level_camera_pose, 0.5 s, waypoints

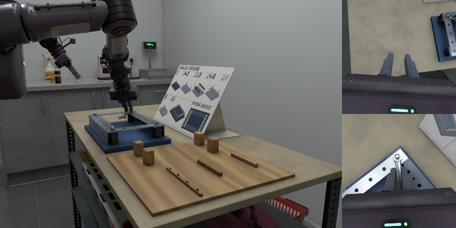R -185 224 1189, 8 82 57, 99 -1 -13, 12. L -455 94 1370, 55 82 15, 27 0 -96, 24. Base. Camera 309, 0 20 98, 100 1 0
R454556547508582557599499487012 L386523593555582515527500404024 B500500500

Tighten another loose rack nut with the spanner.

R450556549529582549587499451000 L386523592
